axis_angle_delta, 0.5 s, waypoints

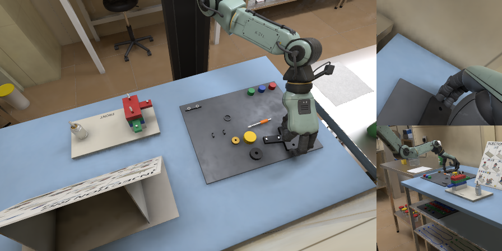R 572 488 26, 0 0 -100, 96 28 0, 79, tips 19 6 149, 31 105 150, 8 105 150, -13 48 74. Base. Camera 936 246 600, -51 -14 -85, -20 98 -4

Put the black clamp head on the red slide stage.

position: 0.0 -0.9 2.1; rotation: 0.64 0.55 0.54 0.9; gripper: 6.5; thumb: 0.1 2.3 -0.1; index: -0.1 -1.3 0.0; middle: 0.0 -1.2 -0.1; ring: 0.0 0.1 -0.5
base: 0.0 0.0 0.0
